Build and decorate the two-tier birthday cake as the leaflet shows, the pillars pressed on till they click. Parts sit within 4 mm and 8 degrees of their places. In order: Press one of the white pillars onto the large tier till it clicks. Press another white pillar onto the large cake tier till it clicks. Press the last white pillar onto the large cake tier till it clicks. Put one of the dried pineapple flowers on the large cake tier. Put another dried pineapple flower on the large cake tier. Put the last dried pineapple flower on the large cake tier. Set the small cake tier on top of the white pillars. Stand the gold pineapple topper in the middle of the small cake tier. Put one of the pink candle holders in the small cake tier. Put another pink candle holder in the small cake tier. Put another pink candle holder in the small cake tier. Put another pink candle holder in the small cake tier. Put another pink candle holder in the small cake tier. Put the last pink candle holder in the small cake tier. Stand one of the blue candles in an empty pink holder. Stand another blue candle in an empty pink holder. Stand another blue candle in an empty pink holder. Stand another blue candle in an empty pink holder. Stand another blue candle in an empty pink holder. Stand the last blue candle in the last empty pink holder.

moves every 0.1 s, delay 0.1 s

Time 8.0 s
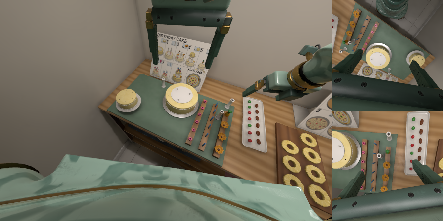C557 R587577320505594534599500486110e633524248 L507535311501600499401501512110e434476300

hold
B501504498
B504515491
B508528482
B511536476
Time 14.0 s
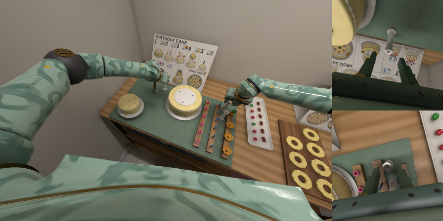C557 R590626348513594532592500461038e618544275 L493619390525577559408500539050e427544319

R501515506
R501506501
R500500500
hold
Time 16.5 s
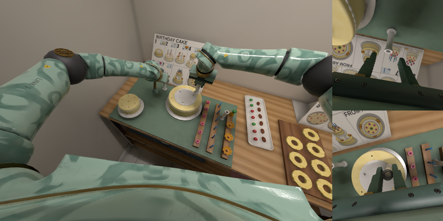C557 R541604363514594531592500460022e587535300 L493619390525577559408500539050e427544319

hold
hold
R501502498
R501505496
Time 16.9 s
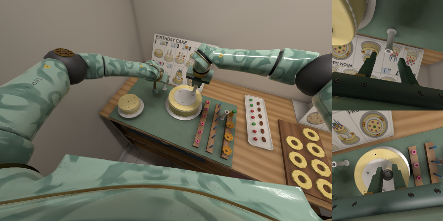C557 R539604363513594532592500461022e585535301 L493619390525577559408500539050e427544319

R501508496
R500509498
R500509499
R500508500
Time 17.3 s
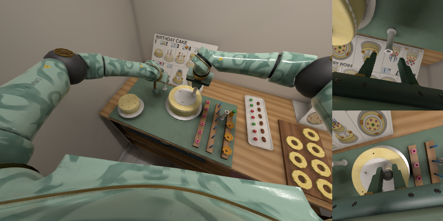C557 R540607362513594532592500461022e586537300 L493619390525577559408500539050e427544319

R501510501
R501512501
R501511500
R501509500
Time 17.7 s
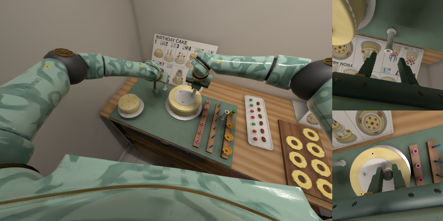C557 R540610363514594532592500461022e585539301 L493619391525576560408500539050e427544320

R501503499
R501498498
R501496498
hold
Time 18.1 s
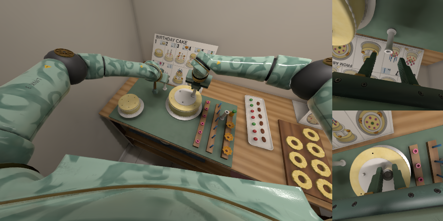C557 R539610362513594532592500461022e585538300 L493619390525577559408500539050e427544319

hold
hold
R501496499499500500514
hold
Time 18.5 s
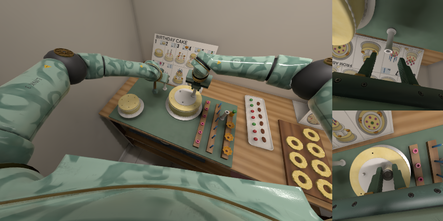C557 R540610362513594532592500461023e585538300 L493619390525577559408500539050e427544319

R500497499500500500500
hold
R500498500
R500486499
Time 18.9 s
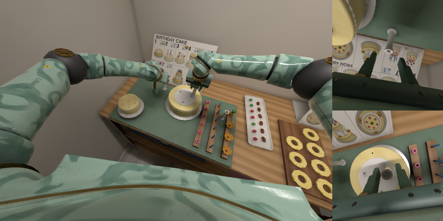C557 R540609362513594532592500461036e585537300 L493619390525577559408500539050e427544319

R501475498
R509474493500497500500
R519483487500493500500
R532496479500490500500
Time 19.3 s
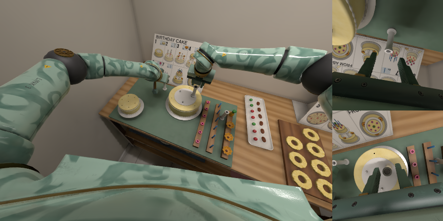C557 R542601360512594532593500463036e592532298 L493619390525576559408500539050e428544319

R541507473500488500500
R545514470500486500500
R546517470500485500503e546510462
R544519470499486500500
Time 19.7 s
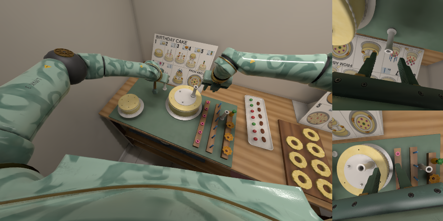C557 R556603351507594534598500478036e606532289 L493619390525577559408500539050e427544319

R544521471499486500500
R543523471500486500500
R540526472500486500500
R531525478500489500500
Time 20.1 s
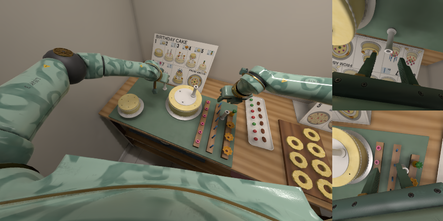C557 R576613337499594534600500502039e624536267 L493618390525577559408500539050e427543319

R520521486500492499500
R510513493
R504504498500498500500
hold
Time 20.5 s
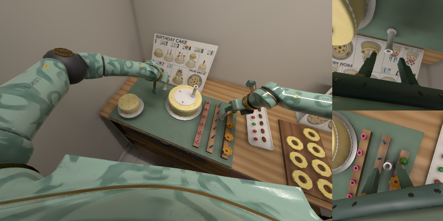C557 R584620332496594534599500512039e627538262 L493619390525577559408500539050e427543319

hold
hold
hold
R499499500
R498499500
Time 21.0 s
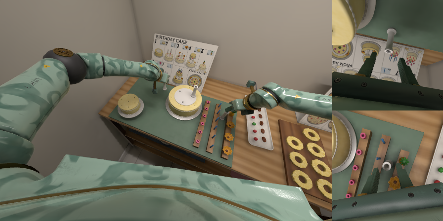C557 R584620332496594534599500512039e627538262 L493619390525577559408500539050e427543319

hold
hold
hold
R499510500
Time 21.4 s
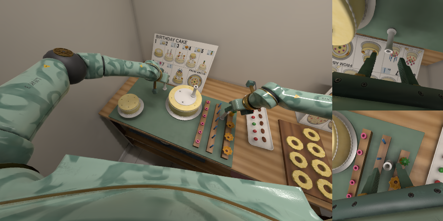C557 R583620332496594534599500512039e627538263 L493619390525577559408500539050e427543319

R498521502
R498527505
R498525507
R499516505
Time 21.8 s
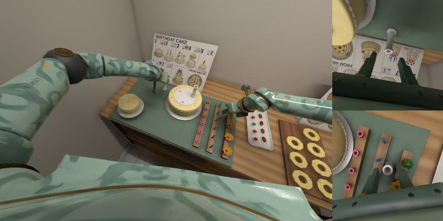C557 R583629334496594534599500512039e624543266 L493619390525577559408500539050e427543319

R499506502
hold
hold
R500500500500500500461
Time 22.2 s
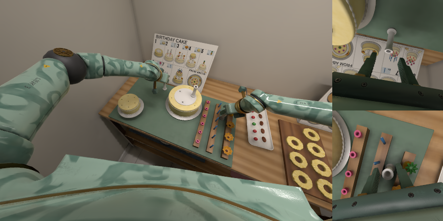C557 R582631335496594534599500512039e623544267 L493618390525577559408500539050e427543319

hold
hold
R500499499
R500497499
R500486500
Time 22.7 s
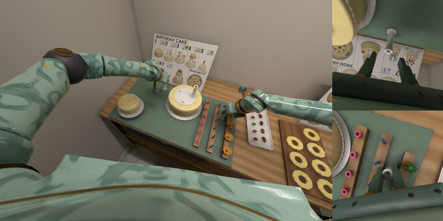C557 R583631335496594534599500512021e623544267 L493619390525577559408500539050e427543319

R499473500
R495459500
R489451501
R478452505
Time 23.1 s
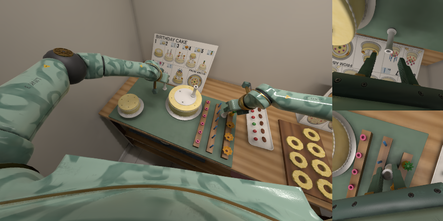C557 R582621335496594534599500512021e625539265 L493619390525577559408500539050e427543319

R467459508
R456471510
R449482512
R446492512
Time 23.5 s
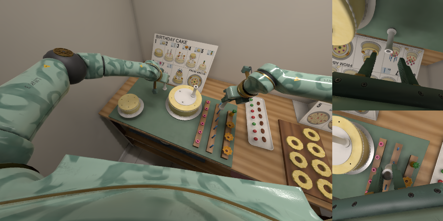C557 R570605338496594534599500512021e622532272 L493619390525577559408500539050e427543319

R445497512
R445499512
R445500512
R446501512
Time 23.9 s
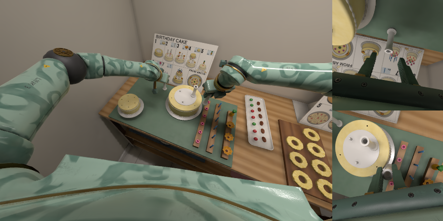C557 R545603344496594534599500512021e604533291 L493619390525577559408500539050e427543319

R447501512
R456500510
R468499507
R483499503
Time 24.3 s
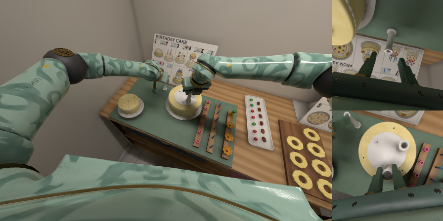C557 R526603348496594534599500512021e591534298 L493619390525577559408500539050e427543319

hold
R500500500
hold
hold
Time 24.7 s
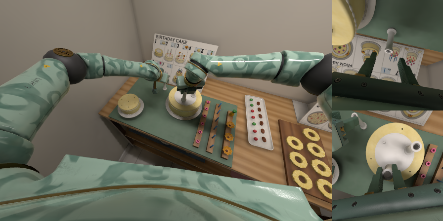C557 R522603350496594534599500512021e587534300 L493619390525577559408500539050e427543319

R499505500
R499511500
R499513500
R500512500
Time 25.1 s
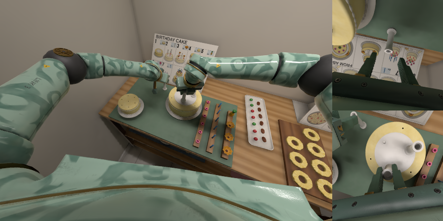C557 R522606350496594534599500512021e586535300 L493619390525577559408500539050e427543319

R500513501
R500514501
R500511500
hold
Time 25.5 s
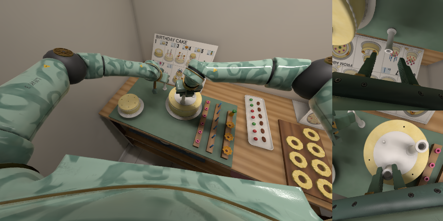C557 R521610351495594535599500513021e585538301 L493618390525576560408500539050e427544320

R500504499
R501498498
R501497498
hold
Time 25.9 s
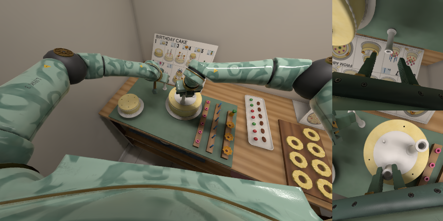C557 R521609350495594535599500513021e586537300 L493619390525577559408500539050e427543319

hold
R500497499
R500497499499501500515 L500501500
L502511506
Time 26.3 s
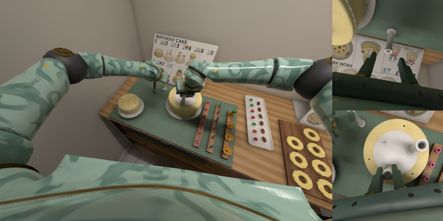C557 R522609350495594534599500513021e586537300 L493618390525577559408500539050e427543319

L505521512
L507527517
L507525518
L505516512
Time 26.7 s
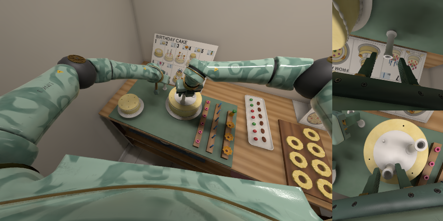C557 R522609350495594534599501512036e586537300 L495627396525577559408500539050e437551318

R500497499 L503506504500500500460
R500487499 L501501500500500500460
R501477499 L500500500501500500461
R509475495
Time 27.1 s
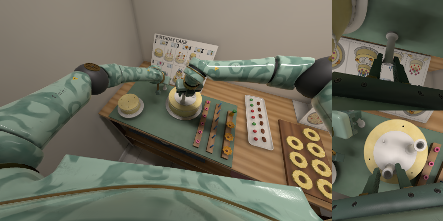C557 R522607350496594534599501512036e586536300 L496630398525577559408500539022e440553317

R519482491499502500500 L500500500500500500500
R533494485499504499500
R543507480498505499500 L500498499
R547514478498505500500 L501489499
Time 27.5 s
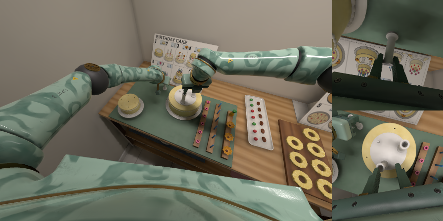C557 R529600346497594533600500509036e594530297 L496630398525577559408500539021e440553317

R548518477498505500519 L502477498e492482505
R548519477498505500500 L506465493e488473507
R547521477498505500500 L511458486e486469506
R546523477498505500500 L516458480
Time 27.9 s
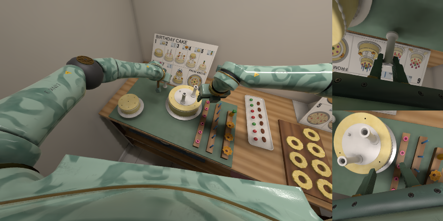C557 R551608336499595531600501501055e613534283 L498620396525576560408500539021e435544320

R545524478498505499500 L521460477
R544525478498506499500 L525467472
R545526479498506500500 L528472469
R544528479498505500500 L531483466
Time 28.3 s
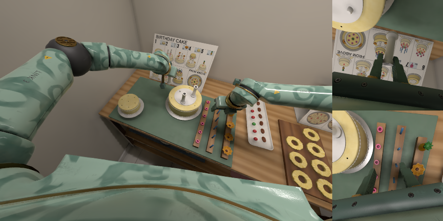C557 R567617328501596528600500494055e621536273 L505606388525576560408500539021e434536321

R542529480499505500500 L532491465e519491501
R534525483499504500500 L527499470
R524519488499503500500 L519502478
R512510494 L510503488
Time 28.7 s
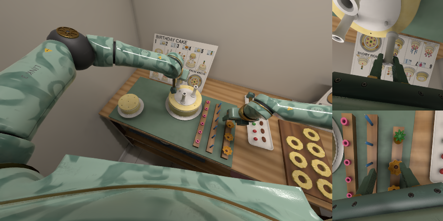C557 R584628320503596526599501488055e627540261 L517601375525576559408500539021e439532321

R504503498500501499500
hold
hold
L500506499
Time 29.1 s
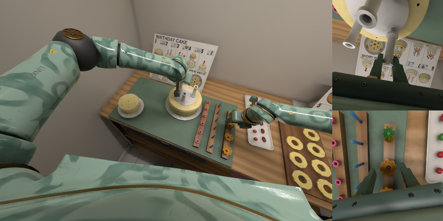C557 R587631318504597526599500486055e628541259 L520602372525577559408500539021e441533321

L501511499
R499500500 L501513500
L500512500
L500513501
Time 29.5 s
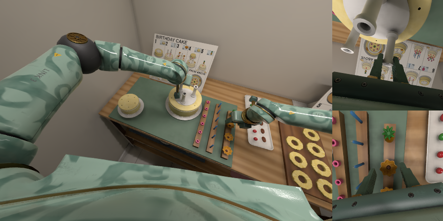C557 R587631318504597526599500486055e628541259 L520606372525577559408500539021e442536321

L500512502
L500510501
L500509500
L500504499499500501500
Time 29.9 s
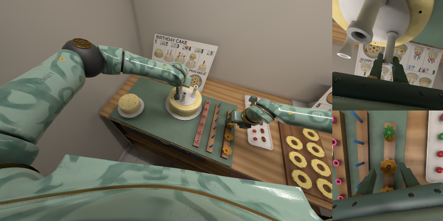C557 R587631319504596526599500486055e628541260 L521609373525576560408500539021e443538321

L499499498
L499498497
hold
hold
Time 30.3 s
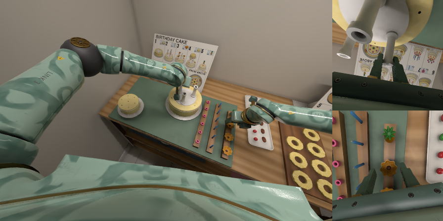C557 R587631318504597526599500486055e628541259 L520608372525576560408500538021e442538320

hold
R500506499 L500498498500501501514
R500513499
R500516499
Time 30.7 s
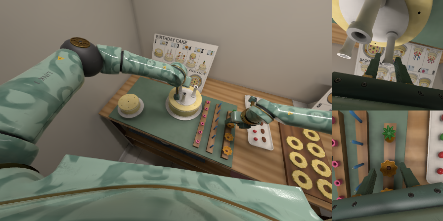C557 R587632318504597526599500486055e628541259 L520608372525577559408500539035e442538320

R501515499
R500510500
R500504500500500500497 L500497500
R500501500500500500496 L500485499
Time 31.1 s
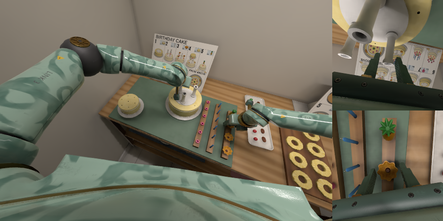C557 R587638318504597526599500486055e626544261 L520608372525577559408500539035e442537321

L500474499e496480501
L499470500503502501500
L497474498507505503500
R500499500500500500497 L490486494511509504500
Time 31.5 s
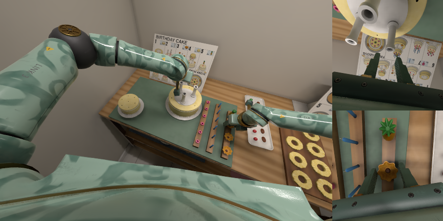C557 R587638318504597526599500486051e626544261 L520598372525575561409498541035e441531321

L482498490514511505500
R499499500500500500497 L479506488515512505500
L479510488515511505537
R500500499500500500497 L480512487515512506500
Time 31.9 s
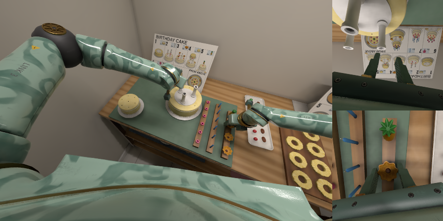C557 R587638318504597526599500486044e626544261 L513598368531564570417482553038e432531321

L481511487515512506500e479511497
R500499499500500500497 L481510486515512506500
L481509486515511505500
R500499500 L479509485514510506500
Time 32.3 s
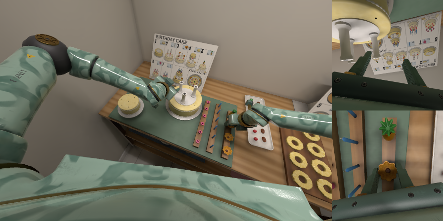C557 R587638318503597526599500486039e627544261 L504602361539549578430461560072e420537319

L476510483513507508500
L471512481512502511500e478523490
R500498499 L467514478512497514500
R500486499 L465514477511495515500
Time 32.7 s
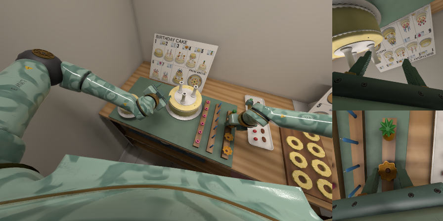C557 R587638318503597525599500486039e626544261 L494607355538542583440443556072e414542316

R499474502 L464514476511494516500
R494468514 L465513476511494515500
R487469528 L465514475511494515500e485532482
R481471540 L464514476511495516500e485532479
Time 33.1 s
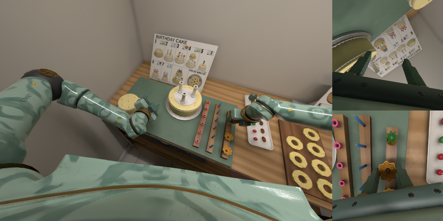C557 R586627322503597526599500486039e627541261 L479612345523535591451424542072e408553312

R477474546 L464514477511495516500e487530479
R475476548 L465514476511494516500e489527479
R473477549 L465514475511494516500
R471479548 L465514476512495515500
